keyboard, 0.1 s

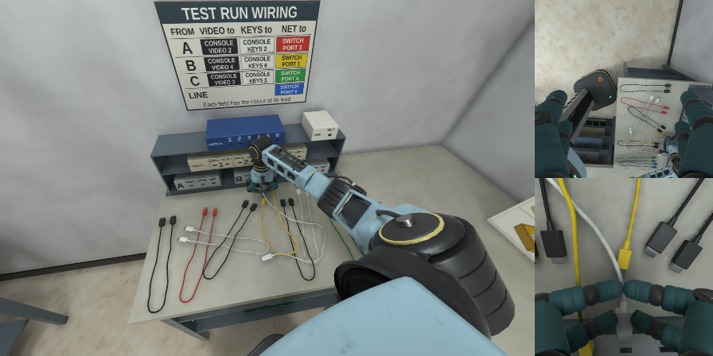R -20 608 529, 0 100 2, -99 0 -13, 0, tips 19 -8 107, 19 8 106, -19 14 111, -19 -14 111. L -494 73 99, 0 100 0, -22 0 97, 112, tips 19 66 131, 19 -66 131, -19 -66 131, -19 66 131. Base. Head -38 45. Camera 647, 0 71 71, 100 0 0

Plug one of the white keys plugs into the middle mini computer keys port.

R> thumb 0 1 -1 index 0 -4 -2 middle 0 -2 -2 ring 0 2 -2
